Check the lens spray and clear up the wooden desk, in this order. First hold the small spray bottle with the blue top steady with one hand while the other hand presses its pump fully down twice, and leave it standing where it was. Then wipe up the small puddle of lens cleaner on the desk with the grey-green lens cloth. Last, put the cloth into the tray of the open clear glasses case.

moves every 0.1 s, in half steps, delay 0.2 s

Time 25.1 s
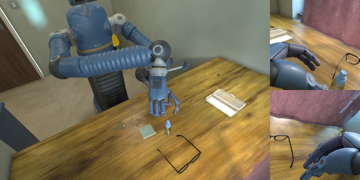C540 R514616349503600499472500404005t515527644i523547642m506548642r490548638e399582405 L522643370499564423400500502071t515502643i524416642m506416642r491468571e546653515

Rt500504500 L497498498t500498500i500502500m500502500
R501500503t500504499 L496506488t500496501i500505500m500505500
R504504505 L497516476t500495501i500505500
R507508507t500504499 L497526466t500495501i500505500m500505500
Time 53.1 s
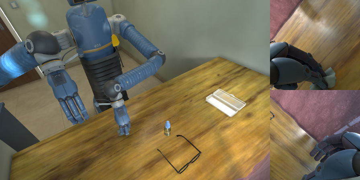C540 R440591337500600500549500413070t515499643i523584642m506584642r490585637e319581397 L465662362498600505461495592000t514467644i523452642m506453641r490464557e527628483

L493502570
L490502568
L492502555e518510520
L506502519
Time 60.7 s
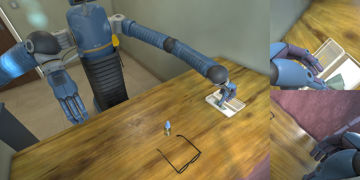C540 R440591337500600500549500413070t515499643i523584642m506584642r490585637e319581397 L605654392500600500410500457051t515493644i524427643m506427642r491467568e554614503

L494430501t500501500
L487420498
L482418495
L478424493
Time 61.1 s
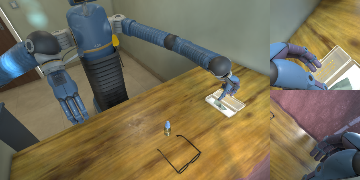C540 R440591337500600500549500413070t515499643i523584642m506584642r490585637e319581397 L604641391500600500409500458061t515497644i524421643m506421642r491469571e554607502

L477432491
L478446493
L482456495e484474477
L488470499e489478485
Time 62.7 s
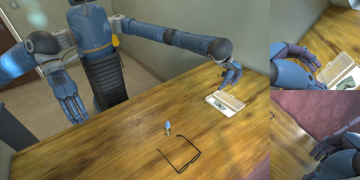C540 R440591337500600500549500413070t515499643i523584642m506584642r490585637e319581397 L598623388500600500409500457061t515497644i524421643m506421642r491469571e552598498

hold
hold
hold
hold
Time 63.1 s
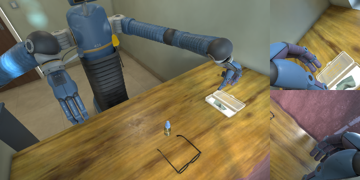C540 R440591337500600500549500413070t515499643i523584642m506584642r490585637e319581397 L598623388500600500409500457061t515497643i524421643m506421642r491469571e552598498

hold
hold
hold
hold
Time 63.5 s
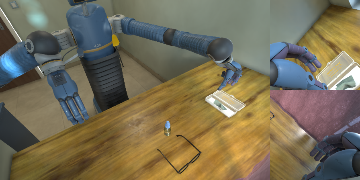C540 R440591337500600500549500413070t515499643i523584642m506584642r490585637e319581397 L598623388500600500409500457061t515497644i524421643m506421642r491469571e552598498

hold
hold
hold
hold
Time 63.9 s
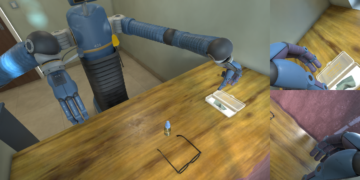C540 R440591337500600500549500413070t515499643i523584642m506584642r490585637e319581397 L598623388500600500409500457061t515497643i524421643m506421642r491469571e552598498

hold
hold
hold
hold
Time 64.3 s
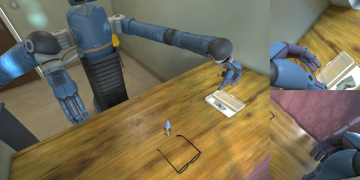C540 R440591337500600500549500413070t515499643i523584642m506584642r490585637e319581397 L598623388500600500409500457061t515497643i524421643m506421642r491469571e552598498

done
